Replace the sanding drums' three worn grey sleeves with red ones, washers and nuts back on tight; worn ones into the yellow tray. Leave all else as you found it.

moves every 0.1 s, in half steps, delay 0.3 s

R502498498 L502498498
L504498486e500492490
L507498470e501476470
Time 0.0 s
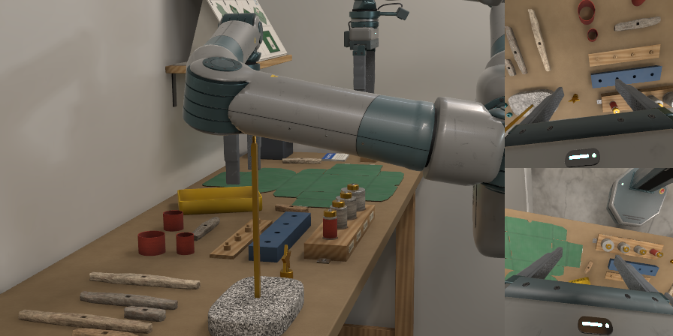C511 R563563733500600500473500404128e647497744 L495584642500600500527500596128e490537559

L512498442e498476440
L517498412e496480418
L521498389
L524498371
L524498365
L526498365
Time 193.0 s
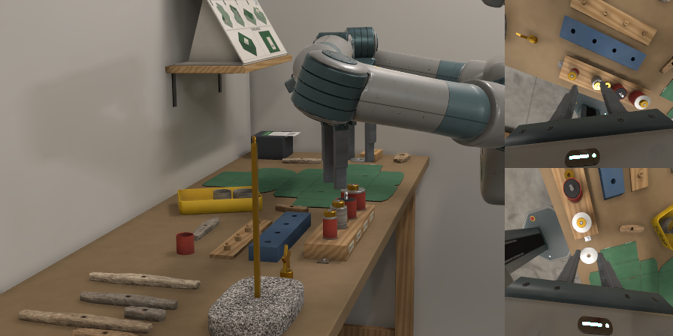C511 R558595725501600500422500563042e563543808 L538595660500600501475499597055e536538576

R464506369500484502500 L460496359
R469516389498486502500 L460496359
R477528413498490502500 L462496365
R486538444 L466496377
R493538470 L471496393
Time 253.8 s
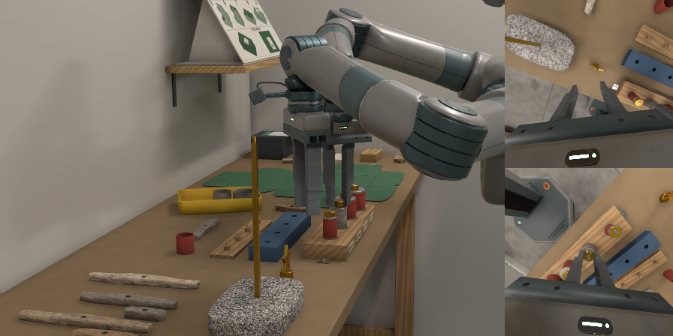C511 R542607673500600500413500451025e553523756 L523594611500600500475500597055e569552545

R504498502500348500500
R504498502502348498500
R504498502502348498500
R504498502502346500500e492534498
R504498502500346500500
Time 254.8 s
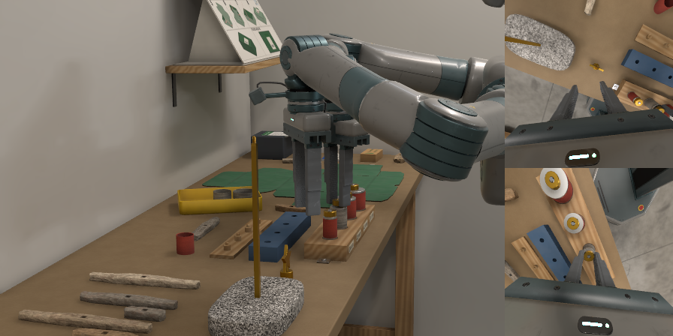C511 R542606673500600500573500432025e550536758 L523594611500600500475500597055e569552545

R502498504500346500500
R502498504500346500500e496524496
R502498502500348500500
R502498502500348500500
R502498502502348500500
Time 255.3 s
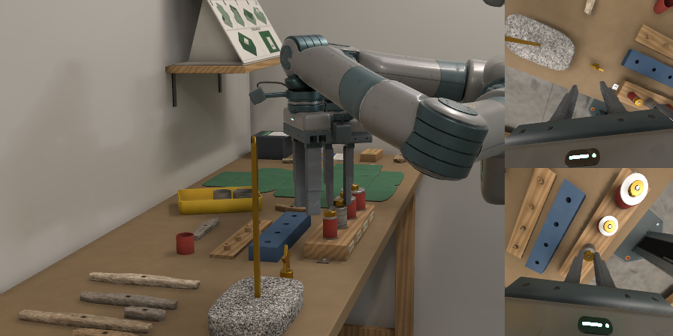C511 R542606673500600500594500534025e549543758 L523594611500600500475500597055e569552545

R502498502500346502500e498514494
R502498502500346502500
R502498502500346502500
R502498502500348500500
R502498502500348500500
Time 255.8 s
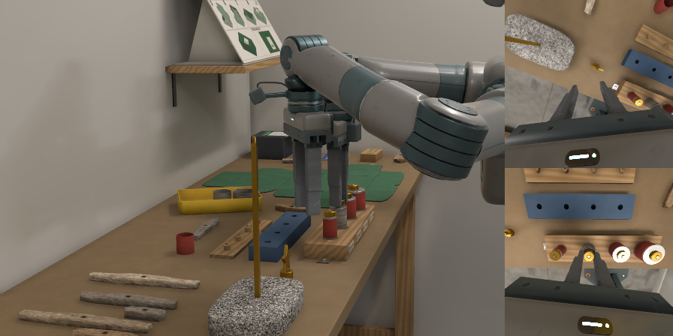C511 R542606673500600500532500595025e548546757 L523594611500600500475500597055e569552545

R502498502500348500500
R502498502500352500500
R502498502500384500500
R502498500500424500510
R502498500500460500500
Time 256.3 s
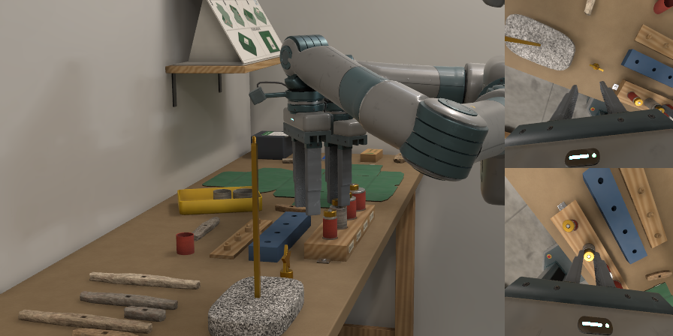C511 R542606673500600500430500572025e548550757 L523594611500600500475500597055e569552545

hold
hold
R504498502500506502500e500494496
R504498502500546502500e500490500
R502498502500590500500
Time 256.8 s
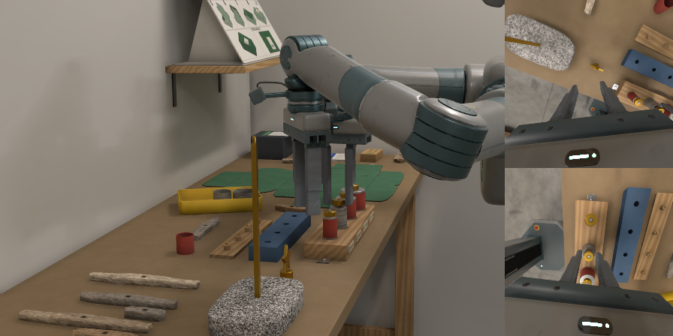C511 R542606673501600500407501536035e548551757 L523594611500600500475500597055e569552545

R502498502500624500500
R502498502500642500500e502484500
R502498502500650500500
R502498500500654500500
R502496500500654500500
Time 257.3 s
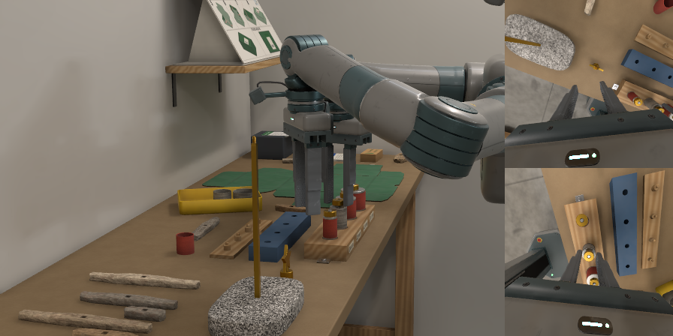C511 R542606673500600500424500565035e548549757 L523594611500600500475500597055e570551545

R502498500500654500500
R504498502500654500500e502482500
R504498502500654500500
R504498502500654500500
R502498500500654500500
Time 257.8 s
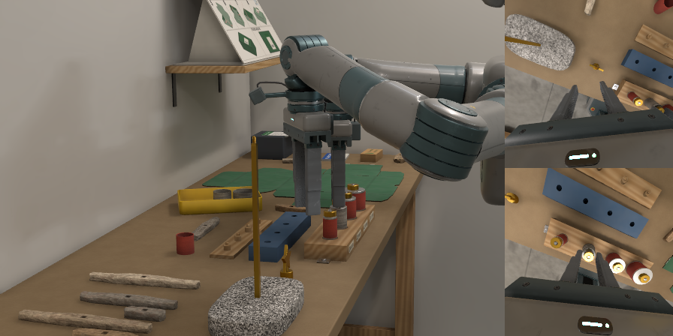C511 R542606673500600500522500598035e548546757 L523594611500600500475500597055e569552545

R502498502500654500500e504474500
R502498502500654500500
R502498502500654500500
R504498502500654500500
R502498500500654500500
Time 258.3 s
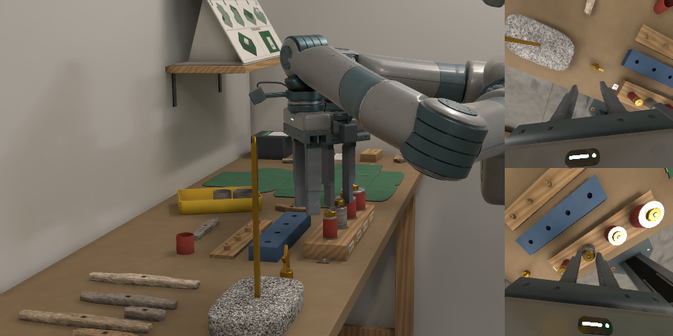C511 R542606673500600500594500533035e549541758 L523594611500600500475500597055e569552545

R502498502500654500500e506470498
R502498500500654500500
R502498500500654500500
R502498502500654500500
R502498500500654500500
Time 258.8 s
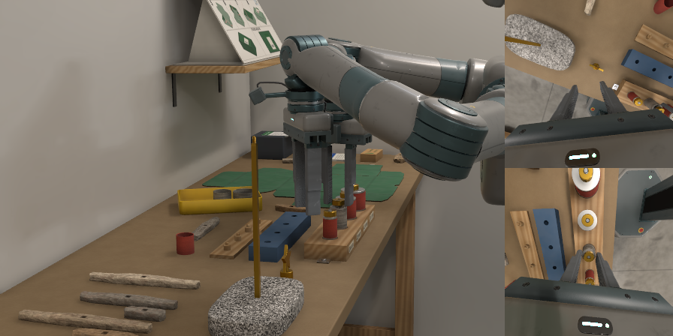C511 R542606673500600500584500446035e550537758 L523594611500600500475500597055e569552545

R502498502500654500500e508466494
R502498502500654500500
R504498502500654500500
R504498502500654500500
R502498500500654502500e514458490
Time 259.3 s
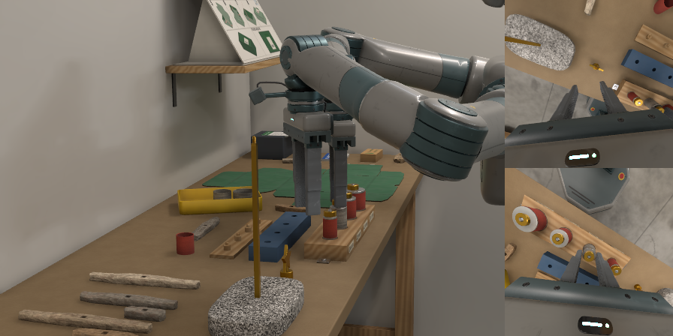C511 R542606673500600500490500401035e551530757 L523594611500600500475500597055e569552545

R502498500500648502500
R502498500500610502500
R504498502498566500500
hold
R502498502
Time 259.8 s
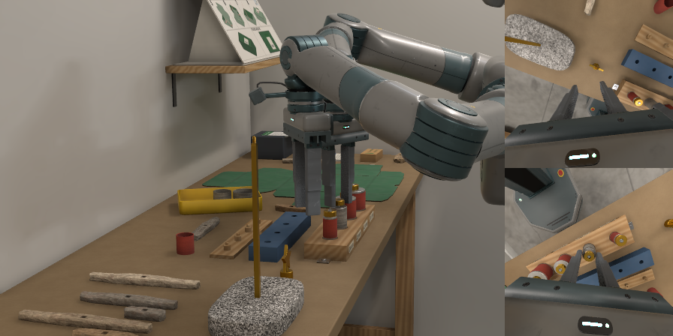C511 R542606673500600501411500455035e554522755 L523594611500600500475500597055e569552545

hold
hold
R502498500500500500465
hold
hold
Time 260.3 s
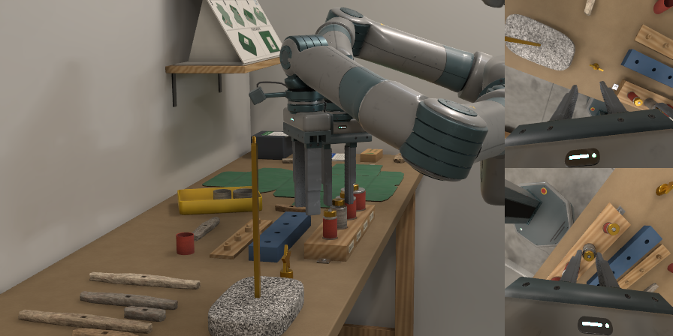C511 R542606673500600500404500473035e554521756 L523594611500600500475500597055e569552545

hold
R502498502500492500500
R504498502500456500500
R504498502500412500500
R504498502500376500500e488534504
R502498502500358500500
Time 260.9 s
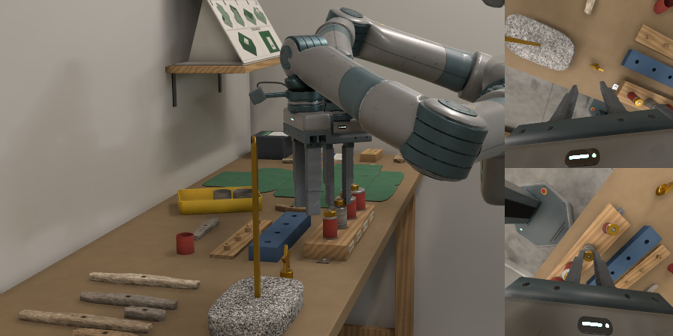C511 R542606673500600500404500472024e554521755 L523594611500600500475500597055e569552545

R502498502500352500500
R502498502500348500500
R502498502500348500500
R502498502500346500500e490536500
R502498502500348500500
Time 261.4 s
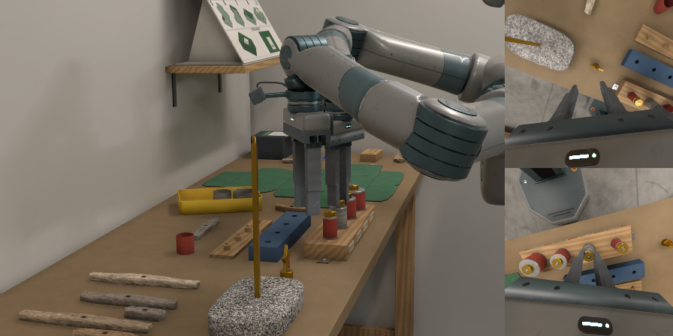C511 R542606673500600500446500416024e552527757 L523594611500600500475500597055e569552545

R504498502500346502500
R504498502500348502500
R504498502500346502500
R502498502500348500500
R502498502500346500500e496524498
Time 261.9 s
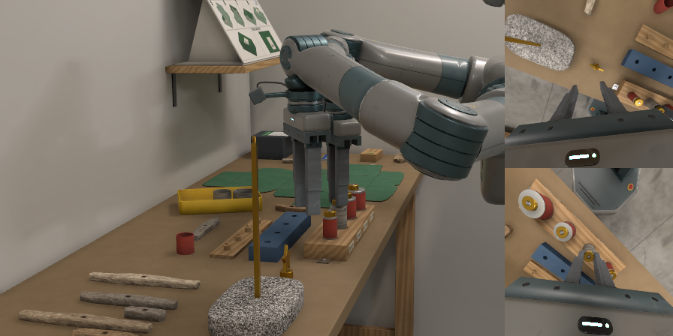C511 R542606673500600500541500409024e550534758 L523594611500600500475500597055e569551545

R502498502500348500500
R502498502500346500500
R502498502500348502500
R502498502500346502500
R502498502500346502500
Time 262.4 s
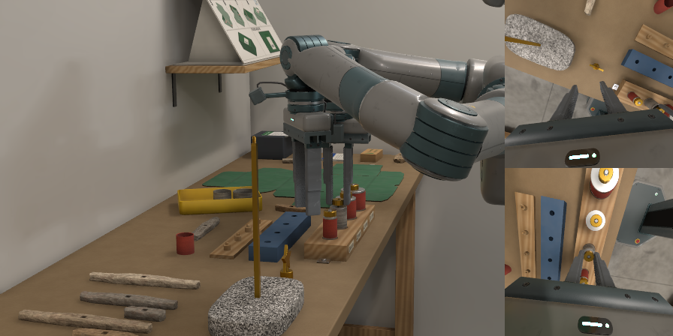C511 R542606673500600500600500495024e549540758 L523594611500600500475500597055e569552545

R502498502500346500500e496522492
R502498502502348500500
R502498502500348500500
R504498502500348502500
R502498502500346500500e498516494
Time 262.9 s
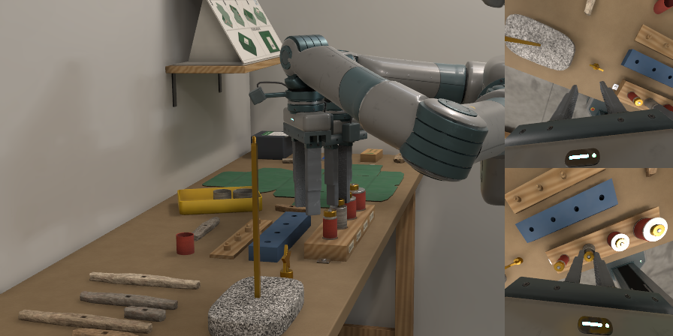C511 R542606673500600500558500582024e548545757 L523594611500600500475500597055e569552545

R502498502500346500500
R502498502500346500500
R502498502500348500500
R502498502500354500500
R502498502500386500500
